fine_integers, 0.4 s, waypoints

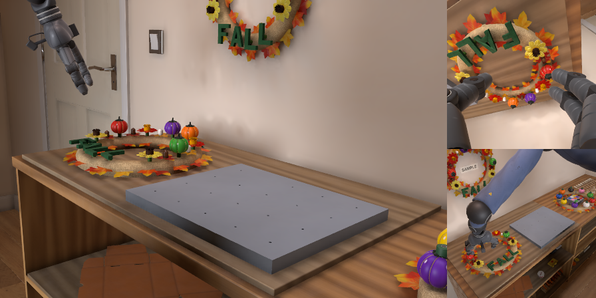R 803 179 219, 29 -26 -92, 72 70 3, 90, tips 0 -57 177, 15 55 178, -15 56 178. Camera -162 -802 372, 85 47 -24, 49 -87 3
80294,17939,21888,10805,25332,-1761,8996,0,-5679,17688,1517,5547,17817,-1517,5588,17825

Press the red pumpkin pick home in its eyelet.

80169,18050,21913,10809,25347,-1758,9018,0,-5681,17704,1517,5583,17817,-1517,5612,17840
